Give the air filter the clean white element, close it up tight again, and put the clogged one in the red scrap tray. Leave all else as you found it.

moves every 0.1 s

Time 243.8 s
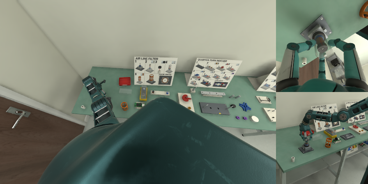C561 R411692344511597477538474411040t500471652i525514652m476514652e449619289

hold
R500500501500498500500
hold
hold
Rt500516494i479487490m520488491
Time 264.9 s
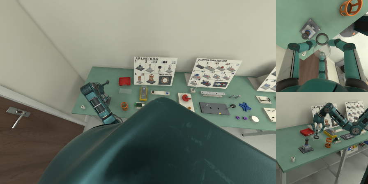C561 R427668328500600501520501402040t500472652i525514652m476514652e466641263

R529521470499508499500i482487491m518489491
R520533481499505499500i482487491m518489491
R509544491i482487491m518489491
R503551497500501500500i482487491m518489491
R501551499i482487491m518489491
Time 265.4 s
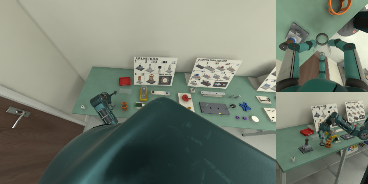C561 R436687319500600500512500401040t500472652i525514652m476514652e476646250

R500542500500500500500i482487491m518489491
R500532500i482487491m518489491
R500521500i482487491m518489491
R500514499i482487491m518489491
R500507500i482487491m518489491
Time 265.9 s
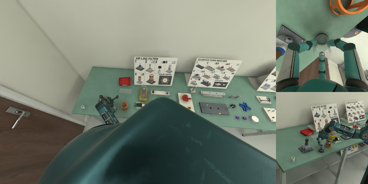C561 R436702318500600499512499401040t500472652i525514652m476514652e477647248

Ri482487491m518489491
Ri482487491m518489491
Ri482487491m518488491
Rt500513496i486490494m514491494
Rt500504498i495496498m505497498
R500500500500499500500t500499500i501500500m499500500
Rt500499500
R500500500500499500500t500499500i501501500m499501500
